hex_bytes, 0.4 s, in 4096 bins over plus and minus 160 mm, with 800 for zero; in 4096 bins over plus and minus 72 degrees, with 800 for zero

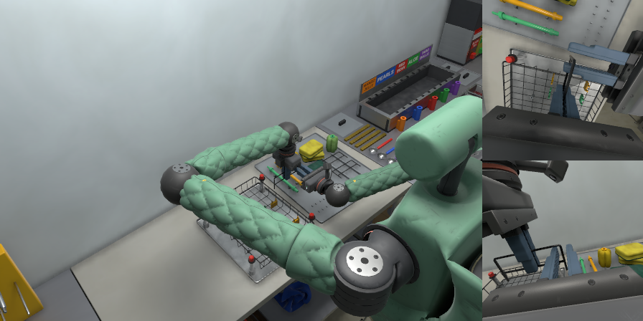R 154 1152 1264, -62 0 79, 79 1 62, 15. L 104 1161 1227, -1 100 0, 63 0 -78, 3. Base. Camera 2171, -4 66 75, 100 6 0

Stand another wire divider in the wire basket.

7F9802791800800800D1C800800800800800800FFF800800800
